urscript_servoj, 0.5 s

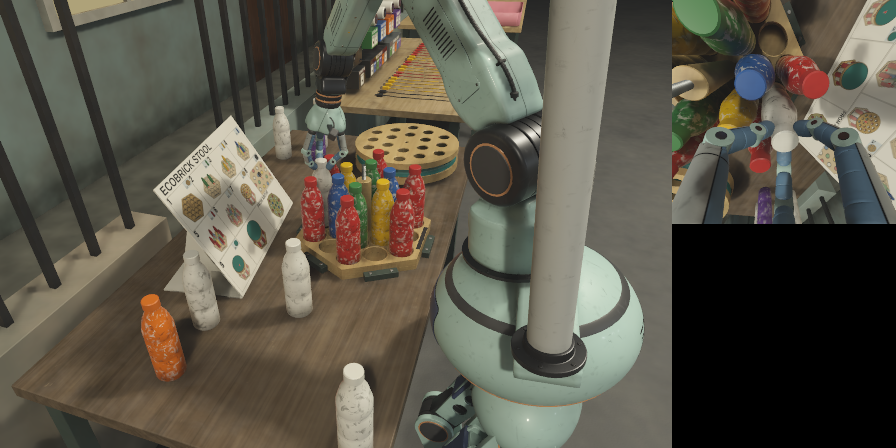R joints 38 31 102 18 37 -53, 422 -306 202, 15 3 -99, 99 0 15, 24, tips 0 -20 145, 18 10 145, -17 10 146. Torso joints 298. Base. Camera 2 716 724, 30 -79 -54, -94 -33 -4
servoj([0.6711, 0.5486, 1.7861, 0.3147, 0.6400, -0.9167])
rq_move(212)
set_thumb([0.000, -0.020, 0.145])
set_index([0.018, 0.010, 0.145])
set_middle([-0.017, 0.010, 0.146])
set_torso([0.298])
set_base([0.000, 0.000, 0.0000])

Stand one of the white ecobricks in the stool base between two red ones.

servoj([0.6684, 0.5850, 1.7910, 0.3338, 0.5978, -0.9366])
rq_move(238)
set_thumb([0.000, -0.007, 0.139])
set_index([0.000, 0.000, 0.135])
set_middle([0.003, -0.001, 0.135])
